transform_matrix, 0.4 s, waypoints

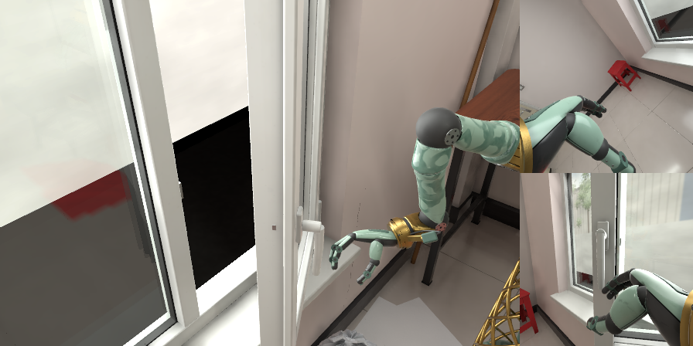R 405 -336 803, 79 2 -61, 24 -93 27, 43, tips 13 12 105, 18 67 105, 3 67 105. L 360 -14 975, 0 0 -100, -100 0 0, 81, tips 13 10 103, 18 -89 104, 3 -89 105. Camera 975 -17 1474, -59 -58 -56, -68 73 -3
right matrix: 0.566 0.240 0.789 0.405 0.362 -0.932 0.024 -0.336 0.741 0.272 -0.614 0.803; gripper: 0.043; thumb: 0.013 0.012 0.105; index: 0.018 0.067 0.105; middle: 0.003 0.067 0.105
left matrix: 0.001 -1.000 -0.001 0.360 -1.000 -0.001 0.002 -0.014 -0.002 0.001 -1.000 0.975; gripper: 0.081; thumb: 0.013 0.010 0.103; index: 0.018 -0.089 0.104; middle: 0.003 -0.089 0.105

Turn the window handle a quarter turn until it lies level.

right matrix: 0.551 -0.054 0.833 0.403 0.199 -0.961 -0.193 -0.350 0.810 0.272 -0.519 0.810; index: 0.018 0.067 0.106; middle: 0.003 0.068 0.105
left matrix: 0.001 -1.000 0.000 0.359 -1.000 -0.001 0.001 -0.014 -0.001 0.000 -1.000 0.975
